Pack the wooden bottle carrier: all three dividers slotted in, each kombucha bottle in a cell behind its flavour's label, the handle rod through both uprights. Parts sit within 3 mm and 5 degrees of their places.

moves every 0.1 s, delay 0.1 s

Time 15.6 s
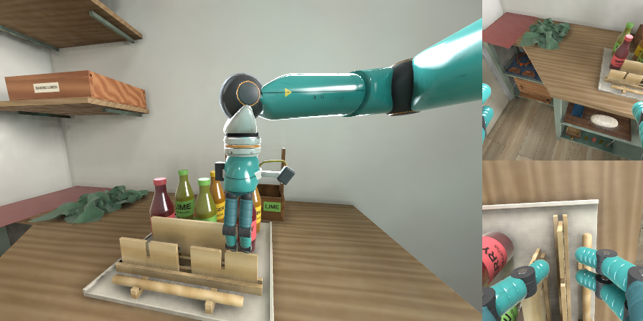C509 R502545318500600500482500402024t500479645i512519647m488519647e575479328 L395477244492555583600503507126t500575645i512426647m488426647e395497142 E461509

R500517500
R500509500
hold
hold
R500500500
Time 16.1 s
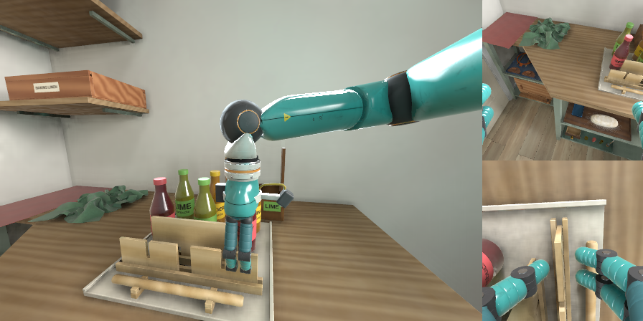C509 R502551318500600500482500402023t500479645i512519647m488519647e575481328 L395477244492555583600503507126t500575645i512426647m488426647e395497142 E461509

Rt500504500i500496500m500496500
Rt500505500i500495500m500495500
Ri500495500m500495500
Rt500505500i500495500m500495500
Rt500505500i500495500m500495500
Ri500495500m500495500
Rt500505500i500495500m500495500
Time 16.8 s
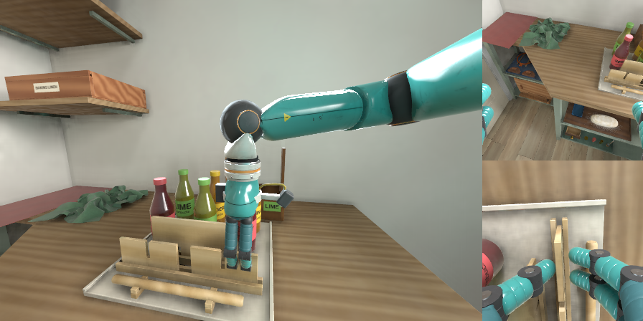C509 R502551318500600500482500402009t500486645i512512647m488512647e575481328 L395477244492555583600503507126t500575645i512426647m488426647e395497142 E461509

Rt500505500i500495500m500495500
Rt500505500i500494500m500494500
Rt500503499i500497499m500497499
Rt500510495i500492496m500492496
Rt500517491i500487493m500487493
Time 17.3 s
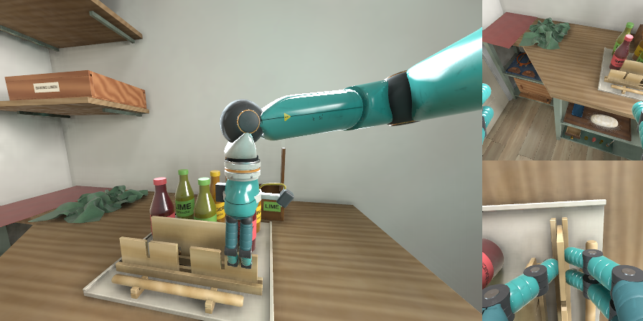C509 R502551318500600500482500402002t500490646i512508647m488508647e575481328 L395477244492555583600503507126t500575645i512426647m488426647e395497142 E461509

R500499500t500519489i500486492m500486492
R500488500t500519490i500485493m500485493
R500476499500501500500
R498469493500506500500
R496467486499512500500
